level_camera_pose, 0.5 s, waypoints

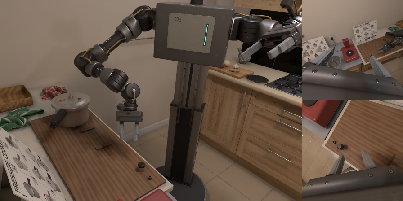R -68 607 832, 2 84 -54, -98 11 13, 53. L 317 160 650, -79 51 -33, -20 30 93, 110. Base. Camera 1584, 2 45 89, 100 -5 0
R483652458502584446402511513053 L579540413421551467480530593110 B500500500

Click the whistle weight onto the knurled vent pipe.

R498661443503580440400500496053
